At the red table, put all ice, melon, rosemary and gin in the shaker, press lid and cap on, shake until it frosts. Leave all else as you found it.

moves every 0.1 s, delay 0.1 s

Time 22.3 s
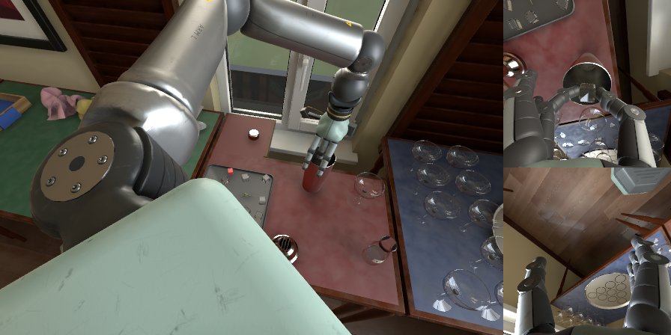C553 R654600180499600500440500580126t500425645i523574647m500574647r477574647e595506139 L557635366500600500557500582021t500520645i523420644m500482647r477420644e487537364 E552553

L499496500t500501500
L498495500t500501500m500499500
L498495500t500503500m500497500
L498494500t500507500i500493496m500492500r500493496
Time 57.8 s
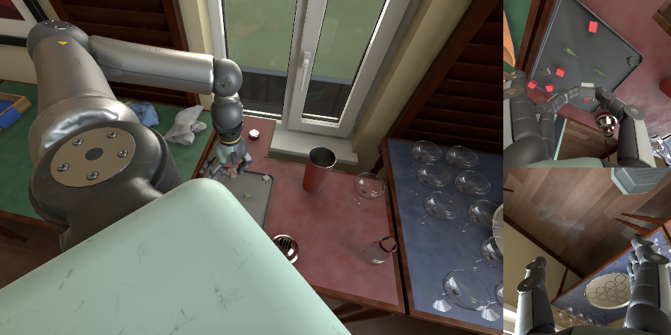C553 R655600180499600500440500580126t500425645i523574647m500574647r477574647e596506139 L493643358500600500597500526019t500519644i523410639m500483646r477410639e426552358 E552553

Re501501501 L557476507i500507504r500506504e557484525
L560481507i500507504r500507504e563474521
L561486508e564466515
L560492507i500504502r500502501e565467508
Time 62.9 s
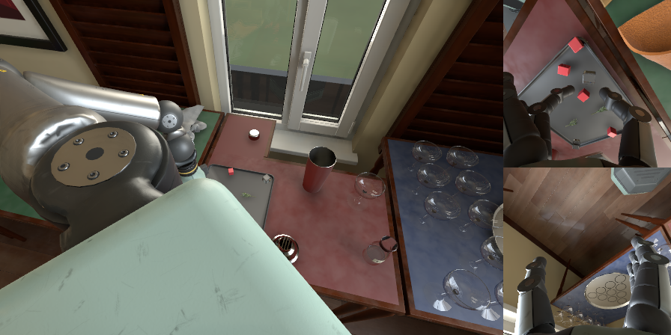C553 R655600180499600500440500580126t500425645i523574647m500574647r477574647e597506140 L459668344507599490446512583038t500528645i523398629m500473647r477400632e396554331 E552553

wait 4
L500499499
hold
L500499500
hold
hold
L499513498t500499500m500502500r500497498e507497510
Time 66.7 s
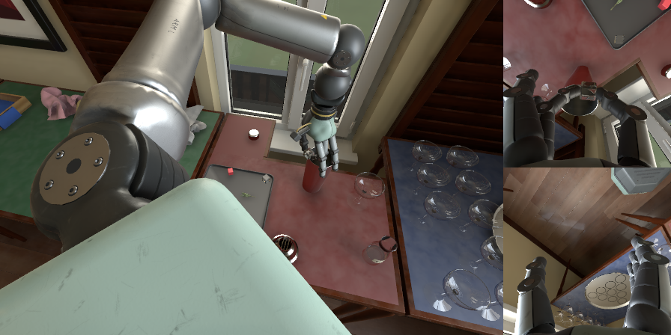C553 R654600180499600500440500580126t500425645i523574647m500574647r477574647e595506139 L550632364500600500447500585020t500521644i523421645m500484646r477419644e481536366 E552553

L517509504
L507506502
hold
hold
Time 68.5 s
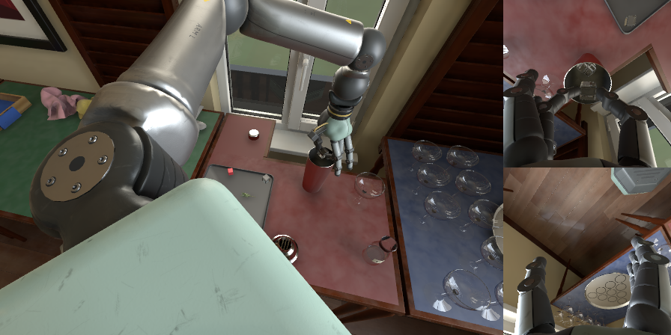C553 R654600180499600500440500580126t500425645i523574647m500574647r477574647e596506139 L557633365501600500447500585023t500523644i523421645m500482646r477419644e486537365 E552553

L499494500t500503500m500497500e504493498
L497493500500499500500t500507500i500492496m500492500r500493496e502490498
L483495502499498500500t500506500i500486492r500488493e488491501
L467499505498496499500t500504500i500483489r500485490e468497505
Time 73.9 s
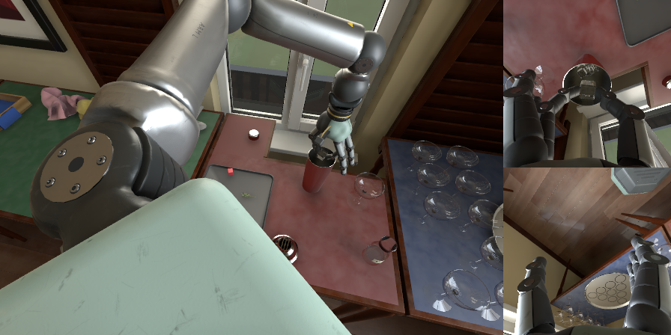C553 R654600180499600500440500580126t500425645i523574647m500574647r477574647e596506139 L557635365500600500427500569019t500520645i523419644m500483647r477418644e488536364 E552553

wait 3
L498499500
hold
hold
L498500500
hold
Lt500493498m500510497
L499498500t500498499m500503499
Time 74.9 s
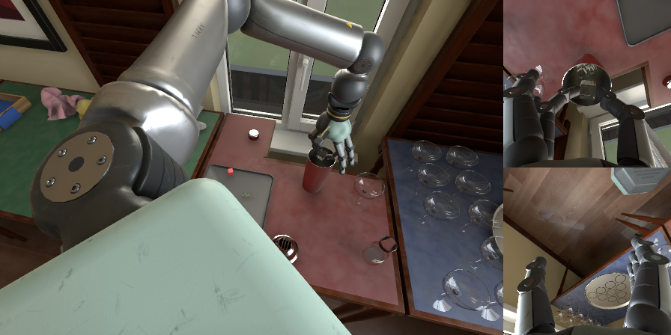C553 R654600180499600500440500580126t500425645i523574647m500574647r477574647e596506139 L556635365500600500427500569019t500520645i523422645m500483647r477418644e487537364 E552553

L499497500t500501500m500499500
L499496500
L499496500t500501500
L499495500t500501500m500499500
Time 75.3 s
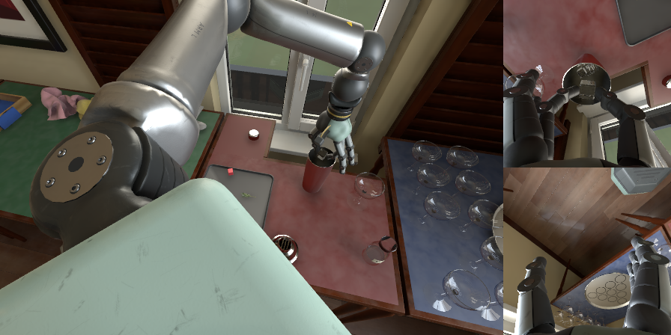C553 R654600180499600500440500580126t500425645i523574647m500574647r477574647e596506139 L556634365500600500427500569022t500521645i523422645m500481647r477418644e487536364 E552553

L499495500t500503500m500497500
L499493499t500506500i500490495m500493500r500492495
L496492499t500505500i500486492r500488493
L484495496500498500500i500486492r500488492
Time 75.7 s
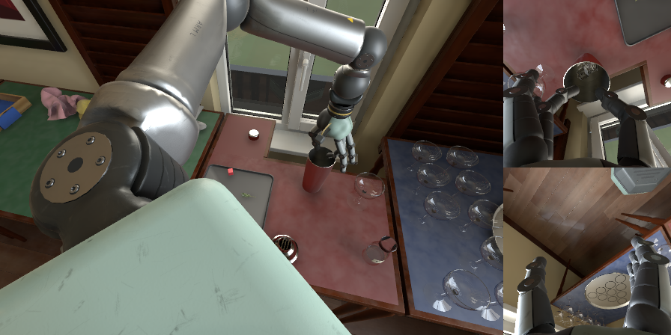C553 R654600180499600500440500580126t500425645i523574647m500574647r477574647e596506139 L556632365500600500427500569029t500524645i523418643m500478647r477415642e486535364 E552553

L469499493500495500500i500487491r500489492
L454503490500492500500i500490493r500491493e459503506
L444506488500490500500i500492494r500492493e449505505
L442509487500489500500i500494496e448509502
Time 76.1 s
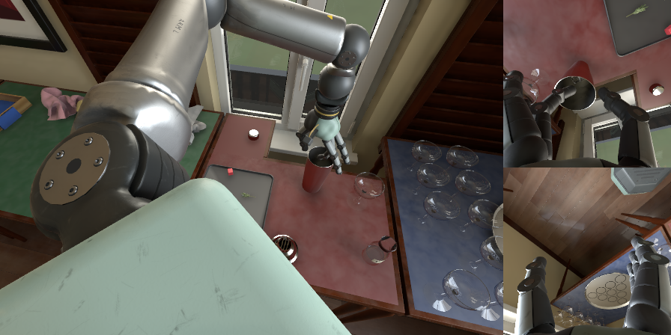C553 R654600180499600500440500580126t500425645i523574647m500574647r477574647e595506139 L541632362500600500422500562034t500526645i523403633m500475647r477401633e469536367 E552553

L442514487500489500500i500496497e447514499
L444518487500489500500e448517496
L445521487500490500500i500499499r500498498e450518492
L446525488500490501500
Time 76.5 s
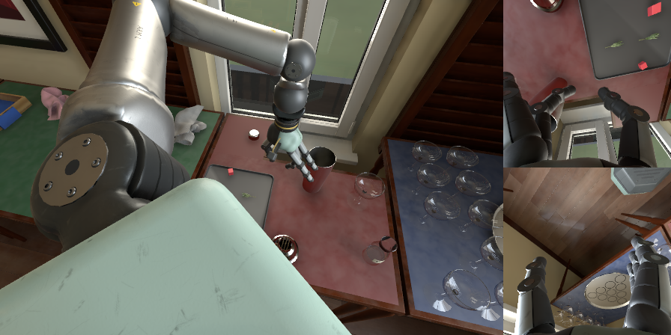C553 R655600180499600500440500580126t500425645i523574647m500574647r477574647e596506139 L520638358501600501413500550034t500527645i523398629m500475647r477402633e451542366 E552553

L448527488500489500500r500498498
L449530487500489500500
L449531488500490500500r500498498
L450531488500490500500r500497497
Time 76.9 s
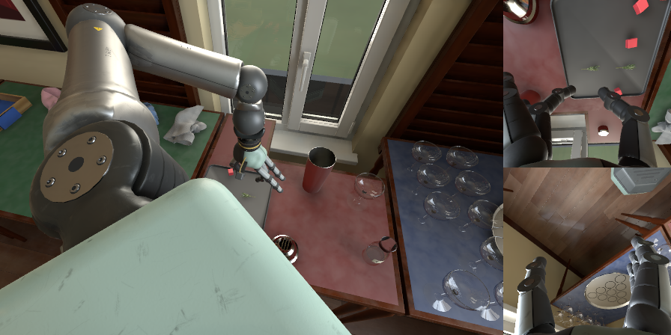C553 R655600180499600500440500580126t500425645i523574647m500574647r477574647e596506139 L495652353500600501406500534034t500527645i523397629m500475647r477404635e425552357 E552553

L452529489500490500500
L458526490500491500500
L465521492500492500500r500495496e477500482
L474516495500494500500
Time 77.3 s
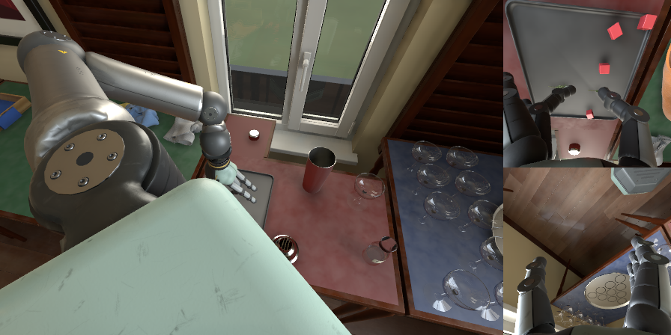C553 R655600180499600500440500580126t500425645i523574647m500574647r477574647e597506139 L476665349500600500402500520034t500527645i523397629m500475647r477405636e410555347 E552553

L483510496500497500500
L492504498500498500500r500496497
Lr500496496
Lr500497497
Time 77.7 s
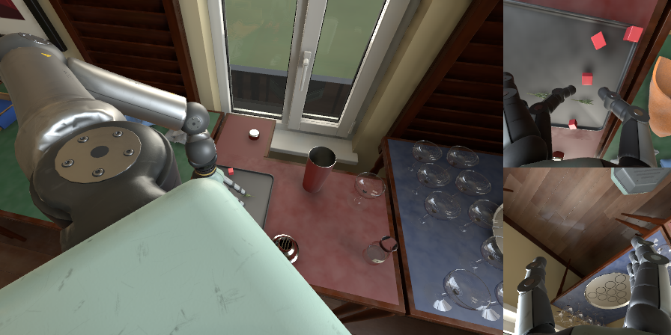C553 R655599180499600500440500580126t500425645i523574647m500574647r477574647e596506139 L469668348500600500401500515034t500527645i523397629m500475647r477400632e408554345 E552553

hold
hold
L499500499
L499507499500499500500t500496500m500504500
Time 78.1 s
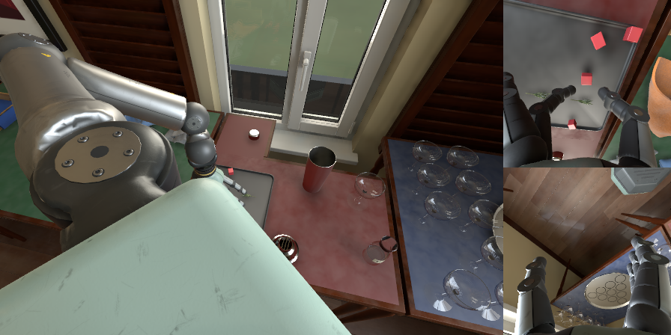C553 R655599180499600500440500580126t500425645i523574647m500574647r477574647e596506139 L469668348500600500401500515034t500527645i523397629m500475647r477398629e408554345 E552553

L500519499500497500500t500495500m500506500
L501525500t500495500
L500524500t500495500m500506500
L499516500t500495500m500506500
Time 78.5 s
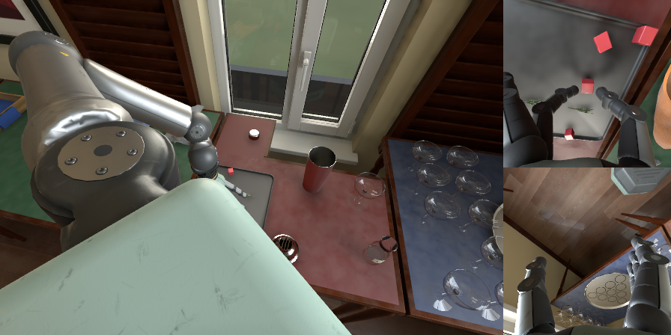C553 R655600180499600500440500580126t500425645i523574647m500574647r477574647e596506139 L470678348500600500401500512024t500522645i523397629m500480647r477398629e414555349 E552553

Lt500495500m500506500
Lt500495500m500505500
Lt500498499m500503499
Lt500496498i500504503m500508497r500503503
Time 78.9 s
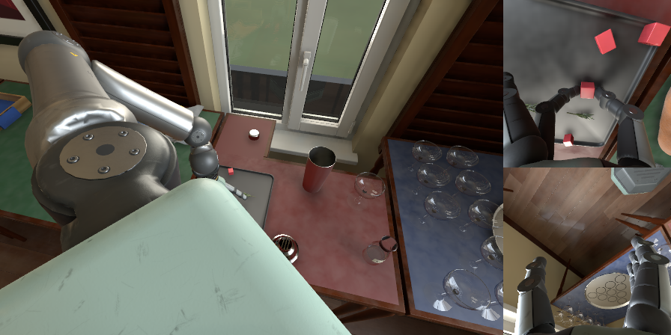C553 R655600180499600500440500580126t500425645i523574647m500574647r477574647e596506140 L470679348500600500401500512018t500519645i523397629m500483647r477398629e414555350 E552553

L499501499500499500500t500495498i500506505m500509497r500506505
L501494499t500494498i500506505m500509497
L504482500i500506505r500506505e496495498
L513468502500501500500i500506505r500506505
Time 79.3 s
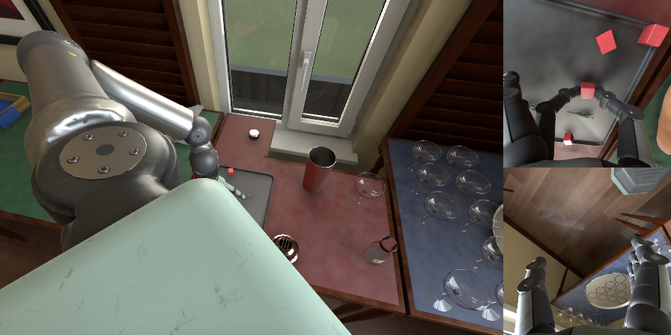C553 R655600180499600500440500580126t500425645i523574647m500574647r477574647e596506139 L471676348500600500401500511016t500519645i523404634m500484646r477403634e413555349 E552553

L523458504i500507505r500507505
L533452508500502500500i500507504
L537454508500503500500
L541456509500504500500i500505503r500503502
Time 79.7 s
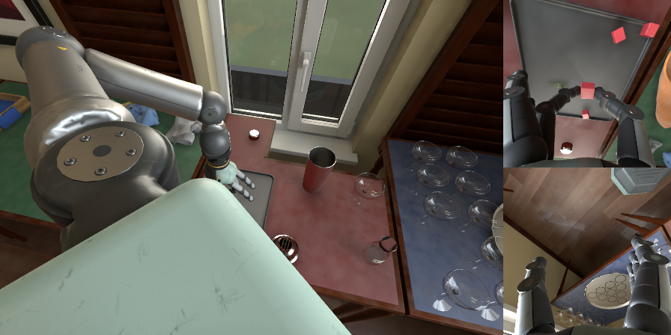C553 R655600180499600500440500580126t500425645i523574647m500574647r477574647e597506139 L482659350501600500401501514016t500518645i523411639m500484646r477410639e415554350 E552553

L543458510500505501500i500506503r500504502
L544461510500505501500
L547465511500504500500
Re500500501 L551470511500504500500r500504502e550486521
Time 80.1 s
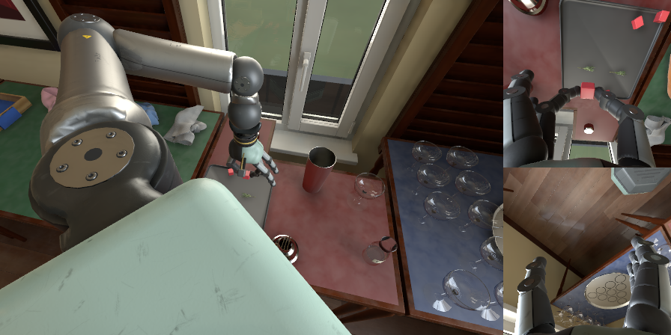C553 R655600180499600500440500580126t500425645i523574647m500574647r477574647e596506139 L503640354501600500402500521016t500518645i523417642m500484646r477414641e433551361 E552553

L554476511500504500500e556476519
L554482511500504500500e559468513
L556488512500504500500e561465508
L556494513500504500500e561475503
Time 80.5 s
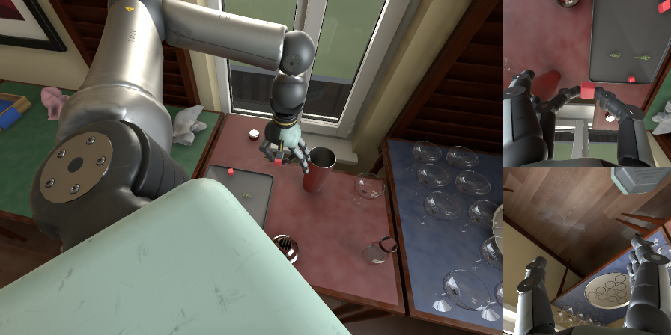C553 R655600180499600500440500580126t500425645i523574647m500574647r477574647e596506139 L527632359500600500404500527016t500518645i523418643m500484646r477417643e457539367 E552553

L558498513500505500500e561486500
L552502511500504499500e554496497
L544504510501502499500e546500495
L532506507
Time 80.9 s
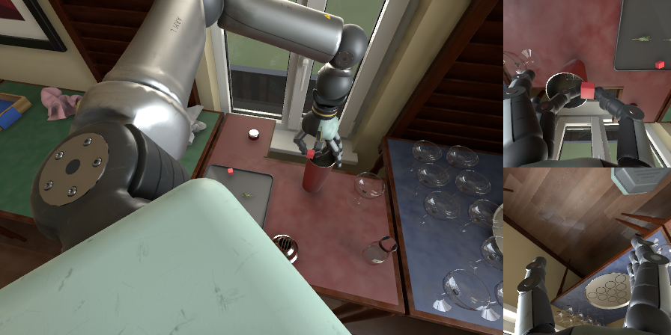C553 R654600180499600500440500580126t500425645i523574647m500574647r477574647e595506139 L550632364500600500405500532016t500518645i523418643m500484646r477417643e481535365 E552553

L520508505
L509507503
L503503501
hold
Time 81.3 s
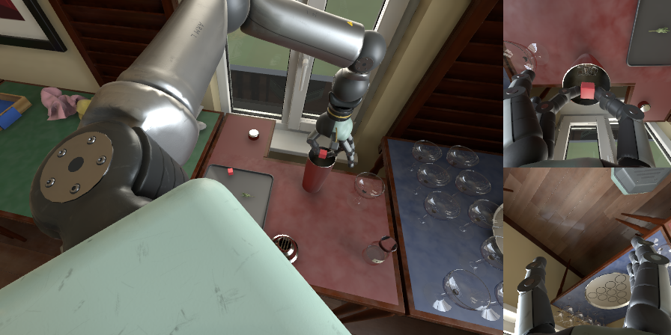C553 R654600180499600500440500580126t500425645i523574647m500574647r477574647e595506139 L557635365500600500405500532016t500518645i523418643m500484646r477417643e487536364 E552553

hold
hold
L498498500t500497499m500504498
L498497500t500499500m500501500
L499497500t500501500m500499500
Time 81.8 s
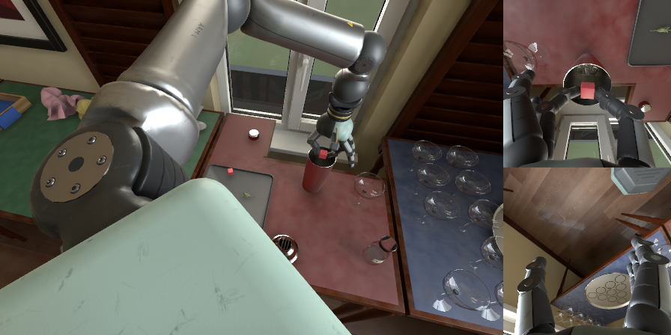C553 R654600180499600500440500580126t500425645i523574647m500574647r477574647e595506139 L557634365500600501405500532017t500518645i523418643m500484647r477417643e487536364 E552553

L499496500
L499495500t500502500m500499500
L499495499
L499493499t500506500i500499499m500495500r500499499
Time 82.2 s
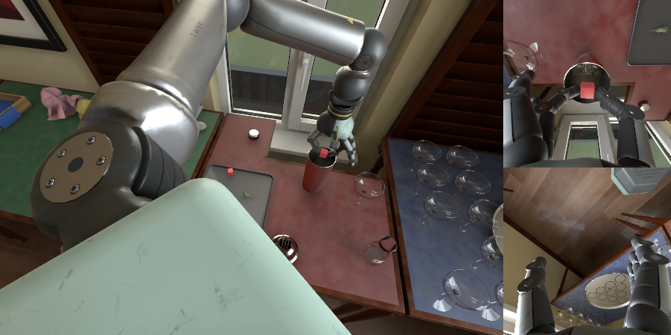C553 R654600180499600500440500580126t500425645i523574647m500574647r477574647e595506139 L557633365500600501405500532020t500520645i523418643m500482647r477417643e487536364 E552553

L496492499500501500500t500507500i500490494m500493500r500490494
L483495495500506500500t500506500i500485491r500485491
L467498489500512500500t500503500i500485491r500484490
L452500484499518500500i500491494r500489492e459498505
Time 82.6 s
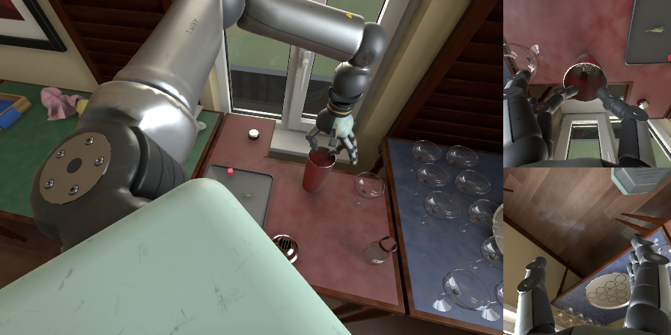C553 R654600180499600500440500580126t500425645i523574647m500574647r477574647e595506139 L554631364500600501407500536031t500525645i523410638m500477647r477410639e483535365 E552553

L442502481499522500500i500493495r500494495e448500504
L438506479499523500500e446506501
L439509478500523500500r500498498
L440512479500524500500i500498498
